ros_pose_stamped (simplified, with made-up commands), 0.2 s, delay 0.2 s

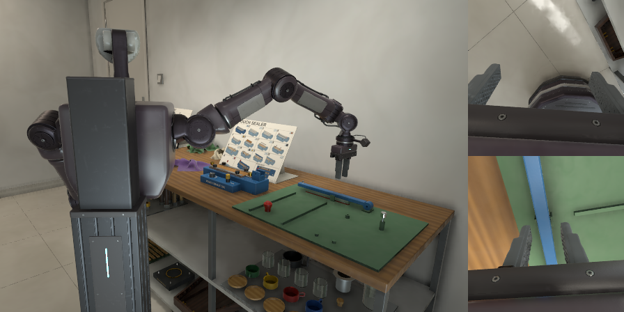R 256 -775 886, 0 0 -100, -58 82 0, 35. L 554 185 648, 0 0 -100, 0 -100 0, 110. Base. Camera -895 -274 1237, 97 -6 -23, -6 -100 2
right_pose: {position: {x: 0.2559, y: -0.7751, z: 0.8856}, orientation: {x: 0.303, y: -0.953, z: -0.001, w: 0.002}}
right_gripper: {position: 0.0354}
left_pose: {position: {x: 0.5539, y: 0.1848, z: 0.6482}, orientation: {x: -1.000, y: 0.000, z: 0.001, w: 0.001}}
left_gripper: {position: 0.1100}
base: {forward: 0.0000, left: 0.0000, turn_left: 0.000}

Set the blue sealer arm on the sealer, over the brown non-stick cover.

right_pose: {position: {x: 0.2456, y: -0.7946, z: 0.8827}, orientation: {x: 0.341, y: -0.940, z: 0.000, w: 0.001}}
left_pose: {position: {x: 0.5537, y: 0.1850, z: 0.6484}, orientation: {x: -1.000, y: 0.000, z: 0.001, w: 0.001}}
